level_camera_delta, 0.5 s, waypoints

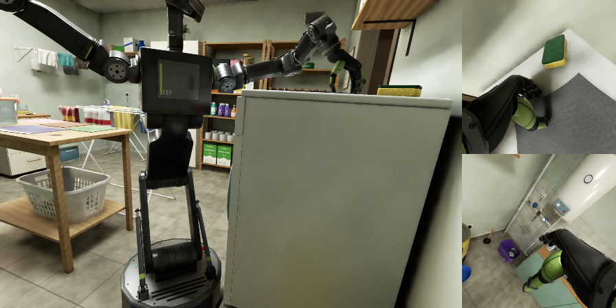R -406 -300 574, 3 97 -24, 9 -24 -97, 96, tips 15 -12 123, 21 106 124, 4 106 125, -13 107 122, -28 104 102. L 383 -52 788, 0 100 0, -98 0 22, 53, tips 15 -13 124, 21 -81 125, 4 -81 125, -12 -82 122, -28 -84 109. Camera 1135, 1 24 97, 100 -6 0

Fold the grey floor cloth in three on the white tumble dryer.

R499500500 L500503500500500500501t500501501i500500500m500500500r500500500l500500500
